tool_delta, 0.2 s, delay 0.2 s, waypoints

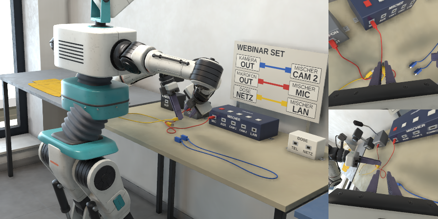R 129 512 1788, -16 59 79, 57 71 -41, 27. L 93 580 1933, 36 93 -11, 26 -21 -94, 12. Base. Camera 641, 1 27 96, 100 -4 0

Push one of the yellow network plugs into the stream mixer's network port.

R500500500500500500500 L502515491485511470488 B499500500
